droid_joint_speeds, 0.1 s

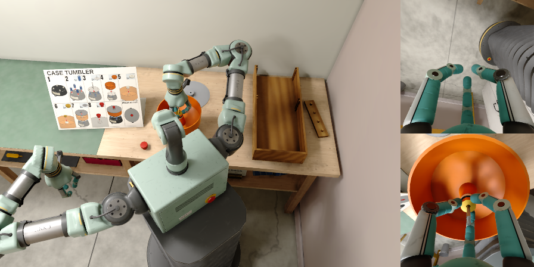R joints 108 48 -90 134 -108 111 55, 347 -190 180, 0 0 -100, -100 10 0, 23, tips 0 -19 145, 22 2 145, -9 14 144. L joints 111 76 -100 137 -117 115 -63, 314 341 140, 0 0 -100, 8 -100 0, 20, tips 0 18 147, 15 -9 147, -15 -9 146. Torso joints 343. Base. Camera -389 191 1238, 46 -31 -83, -58 -82 -2

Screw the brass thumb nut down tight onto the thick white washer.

[0.00, -0.01, 0.00, 0.00, 0.00, 0.00, 0.01, 0.95, 0.010, 0.005, -0.005, 0.003, 0.018, -0.003, -0.002, -0.015, -0.009, 0.00, 0.01, 0.00, -0.01, 0.00, 0.00, -0.02, 0.86, 0.000, 0.000, 0.000, 0.000, 0.000, 0.000, 0.000, 0.000, 0.000, 0.000, 0.000, 0.000, 0.00]
